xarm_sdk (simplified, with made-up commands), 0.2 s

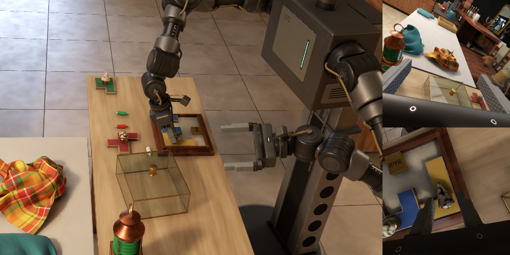R 493 -21 58, -38 11 -92, 29 96 -1, 39. L 503 355 299, 93 -33 -18, -28 -92 27, 110. Base. Camera 1106 1372 1175, -36 -74 -58, -93 35 13
right.set_servo_cartesian([493.4, -21.0, 58.2, -179.7, -23.1, 162.9])
right.set_gripper_position(298)
left.set_servo_cartesian([502.7, 354.8, 298.6, 123.8, -71.1, 38.1])
left.set_gripper_position(850)
base.move(0.0, 0.0, 0.0)

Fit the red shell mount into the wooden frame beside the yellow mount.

right.set_servo_cartesian([514.5, -30.2, 85.6, -179.6, -23.4, 149.5])
left.set_servo_cartesian([502.4, 354.1, 298.9, 123.8, -71.2, 38.1])
base.move(0.1, 0.0, 0.0)
